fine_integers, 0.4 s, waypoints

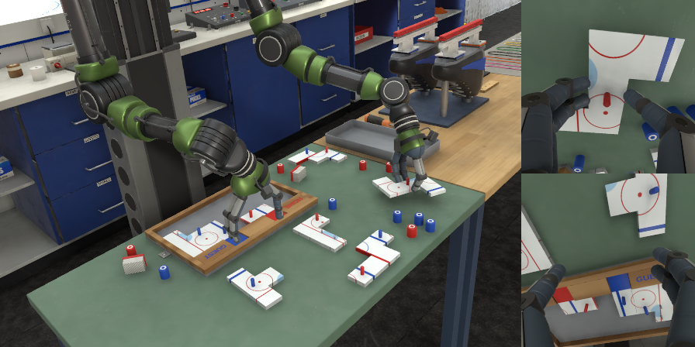R 464 -109 97, 1 1 -100, -19 -98 -1, 103, tips 0 -61 146, 12 59 147, -12 60 147. L 588 321 46, 1 1 -100, 90 -44 0, 38, tips 0 27 144, 12 -28 146, -12 -28 146. Base. Camera 1170 -701 693, -67 59 -46, 70 71 -10
46423,-10888,9738,-31169,2910,-72,10328,0,-6090,14574,1151,5941,14696,-1152,5956,14682,58835,32116,4597,-26619,-16673,-141,3823,0,2684,14434,1151,-2850,14638,-1152,-2848,14639,0,0,0

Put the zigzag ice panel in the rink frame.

46281,-13868,10044,-31194,3485,-76,10382,0,-6116,14569,1151,5976,14690,-1152,5990,14676,49041,24936,7097,-28058,-14144,-143,2342,0,816,13777,1151,-1052,14141,-1152,-1050,14142,-7,3,-3
